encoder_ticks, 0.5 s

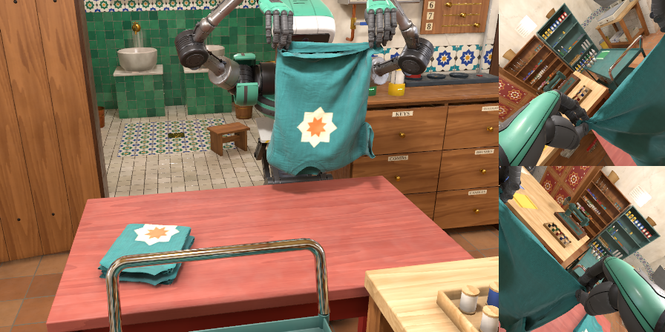R joints 138 41 -75 86 87 -89 30, 548 -148 470, 21 0 -98, 94 28 20, 0, tips 15 47 121, 21 57 126, 4 56 124, -13 52 122, -28 54 109. L joints 122 28 -51 85 67 -104 34, 549 106 469, 20 0 -98, -95 24 -20, 0, tips 17 -47 121, 23 -60 126, 4 -55 124, -12 -52 122, -27 -54 109. Torso joints 175. Base. Camera 1876 -392 644, -93 10 -36, 12 99 -1
3614,2519,1196,3026,3041,1031,2387,0,15,47,121,21,57,126,4,56,124,-13,52,122,-28,54,109,3432,2371,1466,3012,2816,868,2430,0,17,-47,121,23,-60,126,4,-55,124,-12,-52,122,-27,-54,109,175,0,0,2048

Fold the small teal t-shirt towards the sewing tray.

3622,2515,1201,3021,3042,1022,2387,0,19,67,110,20,40,118,5,49,121,-13,52,122,-28,54,109,3440,2367,1469,3007,2818,861,2429,0,19,-67,110,20,-40,118,5,-49,121,-12,-51,122,-27,-54,109,174,0,0,2048
